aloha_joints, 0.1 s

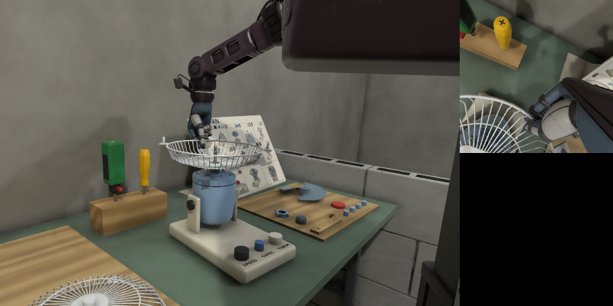R joints 82 81 -109 63 104 -68 28, 348 -536 218, -40 51 -76, 50 -58 -65, 0, tips 12 33 104, 19 42 105, 6 42 105, -9 36 47, -18 35 43. Torso joints 786. Base. Camera 112 260 363, 19 -96 -20, -98 -20 4
[1.439, 1.412, -1.899, 1.092, 1.823, -1.193, 0.497, 0.00, 0.012, 0.033, 0.104, 0.019, 0.042, 0.105, 0.006, 0.042, 0.105, -0.009, 0.036, 0.047, -0.018, 0.035, 0.043, 0.786, 0.000, 0.000, 0.000]

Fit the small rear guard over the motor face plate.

[1.423, 1.402, -1.902, 1.076, 1.840, -1.183, 0.488, 0.00, 0.014, 0.064, 0.086, 0.016, 0.031, 0.100, 0.004, 0.027, 0.095, -0.009, 0.036, 0.047, -0.018, 0.035, 0.043, 0.786, 0.000, 0.000, 0.000]
